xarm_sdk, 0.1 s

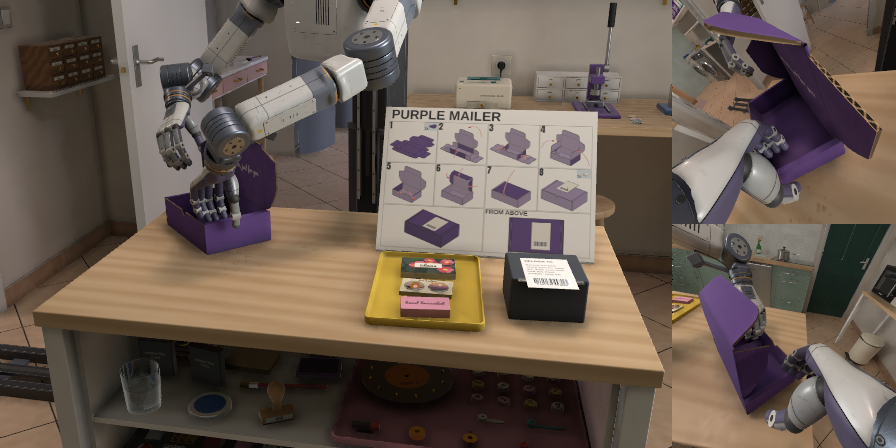R 496 -16 133, -16 45 -88, 91 40 4, 62, tips 15 9 124, 21 85 125, 4 85 126, -12 86 122, -27 86 109. L 580 217 66, -11 7 -99, 16 99 5, 52, tips 15 -14 124, 21 -78 125, 4 -83 125, -12 -81 122, -27 -82 109. Base. Camera 1350 1332 541, -65 -68 -34, -72 70 -1
right.set_servo_cartesian([496.2, -16.3, 133.5, 177.6, -28.7, 115.1])
right.set_gripper_position(545)
right.move_thumb(15.1, 8.6, 124.4)
right.move_index(21.0, 85.3, 125.4)
right.move_middle(4.4, 85.0, 125.6)
right.move_ring(-12.2, 85.5, 121.9)
right.move_little(-27.4, 86.2, 109.3)
left.set_servo_cartesian([579.8, 217.4, 66.3, 176.9, -6.8, 171.1])
left.set_gripper_position(458)
left.move_thumb(15.0, -13.6, 124.2)
left.move_index(21.1, -77.9, 125.2)
left.move_middle(3.7, -82.9, 125.5)
left.move_ring(-12.4, -80.9, 121.6)
left.move_little(-27.3, -81.8, 109.2)
base.move(0.0, 0.0, 0.0)

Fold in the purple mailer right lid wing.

right.set_servo_cartesian([509.7, -3.8, 127.9, 176.9, -23.0, 127.8])
right.set_gripper_position(553)
right.move_thumb(15.2, 8.0, 124.4)
right.move_index(21.0, 85.7, 125.3)
right.move_middle(4.4, 85.4, 125.7)
right.move_ring(-12.2, 85.9, 121.9)
right.move_little(-27.5, 88.1, 109.4)
left.set_servo_cartesian([577.7, 235.5, 105.1, 178.7, -11.6, 177.9])
left.set_gripper_position(257)
left.move_thumb(16.5, -35.3, 120.7)
left.move_index(20.5, -66.4, 123.7)
left.move_middle(3.7, -79.3, 124.5)
left.move_ring(-12.4, -79.3, 121.6)
left.move_little(-27.3, -80.6, 109.2)
